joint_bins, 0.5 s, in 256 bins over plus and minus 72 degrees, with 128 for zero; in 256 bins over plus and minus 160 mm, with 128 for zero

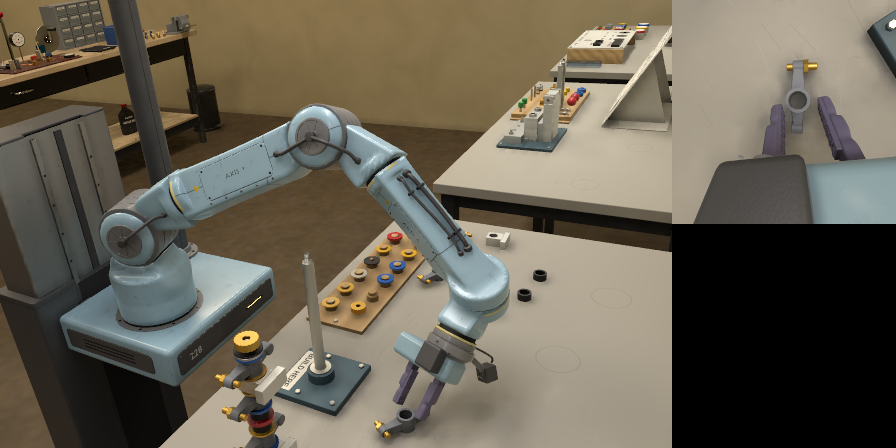R joints -17 61 -24 77 -38 76 103, 633 -66 34, -25 -59 -76, -92 38 0, 34. Torso joints 540. Base. Camera 911 -698 666, -47 77 -43, 87 49 -9

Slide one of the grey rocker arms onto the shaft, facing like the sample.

129 129 128 130 129 124 130 121 128 128 128 128
